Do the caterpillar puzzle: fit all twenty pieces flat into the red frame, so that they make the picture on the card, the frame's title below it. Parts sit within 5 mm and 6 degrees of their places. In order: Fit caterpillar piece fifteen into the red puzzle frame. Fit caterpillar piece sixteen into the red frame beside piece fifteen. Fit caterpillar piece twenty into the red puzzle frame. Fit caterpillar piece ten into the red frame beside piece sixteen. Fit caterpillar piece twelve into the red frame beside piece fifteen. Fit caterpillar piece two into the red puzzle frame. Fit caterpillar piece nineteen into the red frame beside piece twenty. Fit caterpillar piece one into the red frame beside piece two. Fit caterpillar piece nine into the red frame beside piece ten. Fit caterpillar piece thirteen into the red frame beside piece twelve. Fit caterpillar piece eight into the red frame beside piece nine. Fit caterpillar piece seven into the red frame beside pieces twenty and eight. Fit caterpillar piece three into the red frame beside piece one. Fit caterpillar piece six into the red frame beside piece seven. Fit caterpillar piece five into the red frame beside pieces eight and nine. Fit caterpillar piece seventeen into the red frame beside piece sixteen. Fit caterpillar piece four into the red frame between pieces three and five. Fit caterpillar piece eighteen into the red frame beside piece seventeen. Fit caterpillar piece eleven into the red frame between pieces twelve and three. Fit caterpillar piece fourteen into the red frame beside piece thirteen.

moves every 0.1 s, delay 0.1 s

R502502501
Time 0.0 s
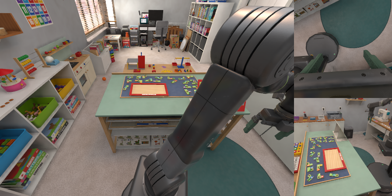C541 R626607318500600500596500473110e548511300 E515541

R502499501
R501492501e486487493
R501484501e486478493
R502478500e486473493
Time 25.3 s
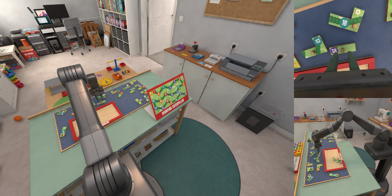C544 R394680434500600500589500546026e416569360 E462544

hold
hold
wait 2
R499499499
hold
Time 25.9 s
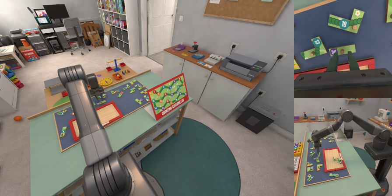C544 R393680434500600500589500546026e416569360 E462544

hold
hold
R500503498
R499508498
R499511499
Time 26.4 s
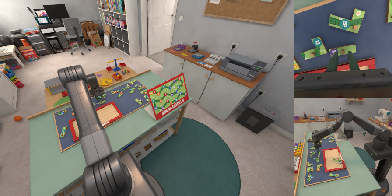C544 R393681434500600500589500546026e416569360 E462544

R500512499
R501509499
R501506499
hold
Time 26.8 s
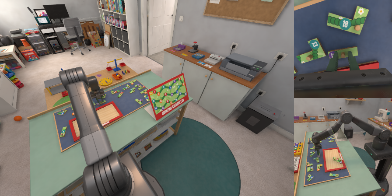C544 R393685434500600500589500546026e415573361 E462544

R500500499
R500499499500500500475
hold
hold
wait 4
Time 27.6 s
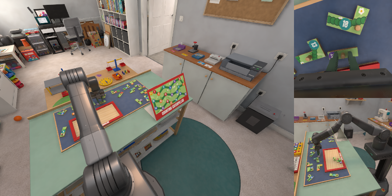C544 R393686434500600500589500546026e415573362 E462544

hold
hold
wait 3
R500490499
R501481499
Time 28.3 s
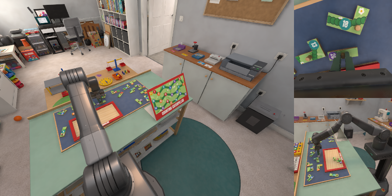C544 R393686434500600500589500546011e415573362 E462544

R504476496500496500500
R510477492500489500500
R519481485500479500500
R527487479500470500500
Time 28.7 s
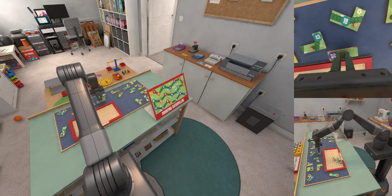C544 R396676432500600500583500556011e417566359 E462544

R534492474500462500500
R537495471500458500500
R539497470500456499500
R539499470500456499500
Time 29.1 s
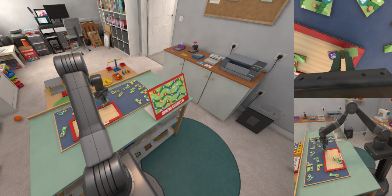C544 R411674421500600500539500592011e424553355 E462544

R539501470500456500500
R538501470500457500500
R533502474500462499500
R527504479500469499500
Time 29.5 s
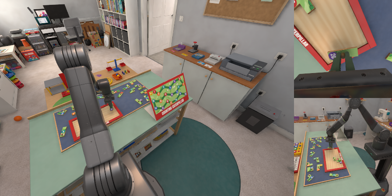C544 R427674408500600501476499597011e432544351 E462544

R518507485499478500500
R511509491500487500500
R505511495500494499500
R502512497
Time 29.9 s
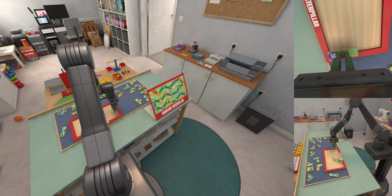C544 R434678403500600500450500587011e436542351 E462544

R500509499
R500505500
hold
hold
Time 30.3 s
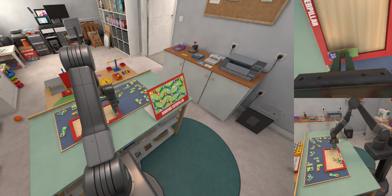C544 R434681403501600500450500586011e435545353 E462544

hold
R500501498
R500503498
R500505498
R501506499
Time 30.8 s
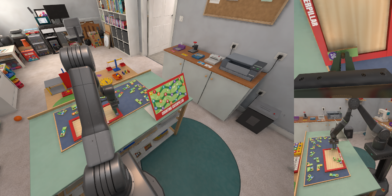C544 R434682403501600500450500586011e435545353 E462544

R501505499
R501503499
R500501499
hold
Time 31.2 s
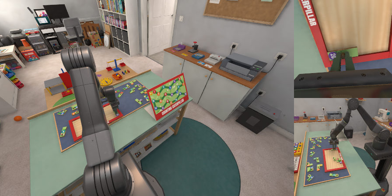C544 R434685403501600500450500586011e435547354 E462544

R500500499
hold
R500500499500500501510
R500500499500500500509
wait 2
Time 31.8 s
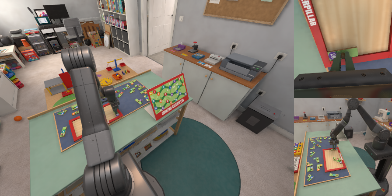C544 R434685403500600500450500586011e435547354 E462544

hold
hold
R500498499
R500490499
R501482500500500500505
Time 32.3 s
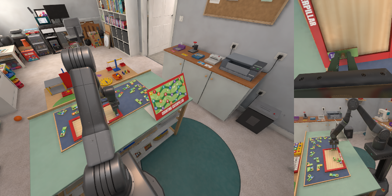C544 R434685403500600500450500586020e435547354 E462544

R505479503500501500500
R511481507500503500500
R521486515500505500500
R530490522500507500500
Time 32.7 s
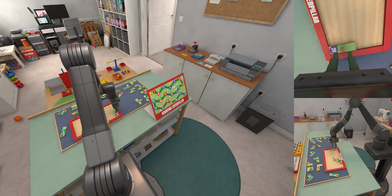C544 R437677405500600500451500587025e438542352 E462544

R538494528500510500500
R542496531500511500500
R544498532501511500500
R544500531501511500500
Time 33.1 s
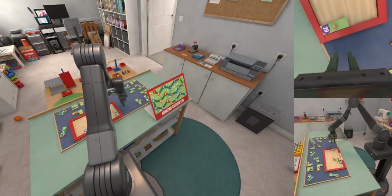C544 R454674418500600500465500594025e450546358 E462544

R543501531500511500500
R542502531500510500500
R537504527500509500500
R530506521501508500500
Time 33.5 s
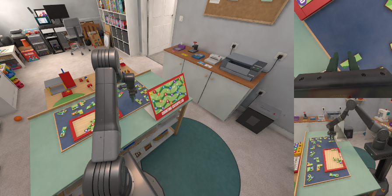C544 R470675430500600500479500598025e459552364 E462544

R520509514501505499500
R512510508501503499500
R505507503
hold
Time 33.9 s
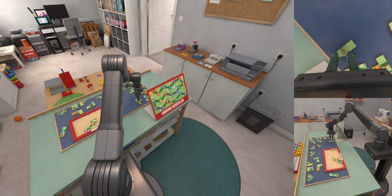C544 R480679437500600500487500599025e464560368 E462544

R500499499500500500500
hold
hold
R500504499
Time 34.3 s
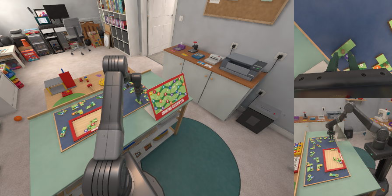C544 R480679437500600500487500599025e464560369 E462544

R500508498
R499511499
R499511499
R500510499
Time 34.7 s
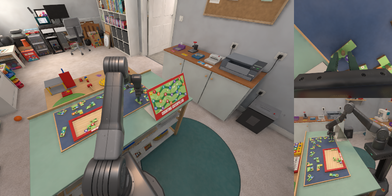C544 R480683437500600500487500599025e464562370 E462544

R500506499
R500502499
hold
R500499499500500500475
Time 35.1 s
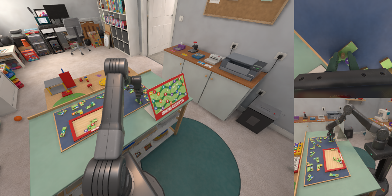C544 R480686437500600500487500599025e464565371 E462544

hold
hold
hold
hold
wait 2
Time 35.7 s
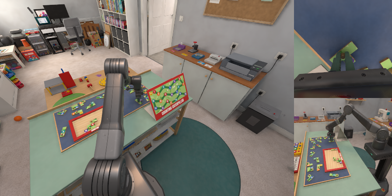C544 R480686437500600500487500599011e464565371 E462544

hold
R500490499
R499480498
R494475495500504500500
R486477491500508500500
R473482485500516500500
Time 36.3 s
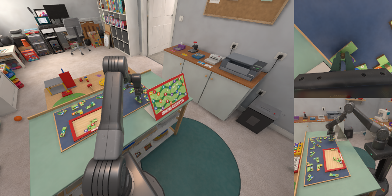C544 R479680437500600500490500599011e463560368 E462544

R461488478500523500500
R451492473500528500500
R446495471500531500500
R444497470499533500500
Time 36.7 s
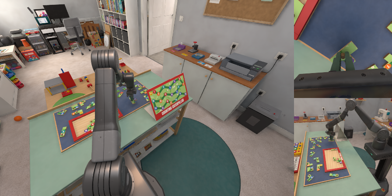C544 R461674427500600500527500596011e451549360 E462544

R445498469499533501500
R445498469500533501500
R445498469500534500500
R444500469500534500500
